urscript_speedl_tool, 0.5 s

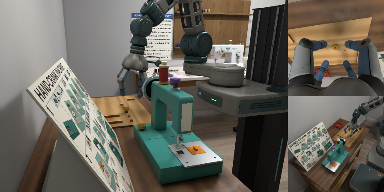R -55 221 905, -16 99 -2, -60 -12 -79, 76, tips 0 -47 157, 47 0 158, 0 47 157, -47 0 157. Base. Camera 324, 0 26 97, 100 0 0

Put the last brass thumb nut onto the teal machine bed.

speedl(in_tool([0.007, -0.014, 0.062, -0.01, -0.01, -0.04]), a=5)
rq_move(134)
set_thumb([0.000, 0.000, 0.000])
set_index([0.000, 0.000, 0.000])
set_middle([0.000, 0.000, 0.000])
set_ring([0.000, 0.000, 0.000])
set_base([0.000, 0.000, 0.000])
